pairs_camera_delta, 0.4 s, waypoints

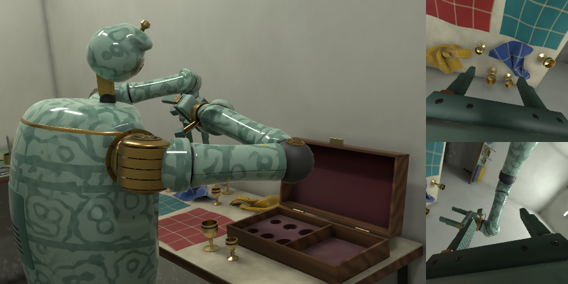R -102 -90 1497, -55 -13 82, -61 -60 -51, 88. L -53 -1 1791, 15 95 26, -62 -12 78, 84. Base. Camera 586, -8 -97 -21

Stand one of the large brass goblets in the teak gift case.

R: position x=-6 y=+58 z=+8 rotation rx=-13.6 ry=+1.6 rz=-10.7 grip=-4 | L: position x=+0 y=+0 z=+0 rotation rx=+0.2 ry=+0.2 rz=+0.3 | base forward=+0 left=+0 turn_left=+0.0
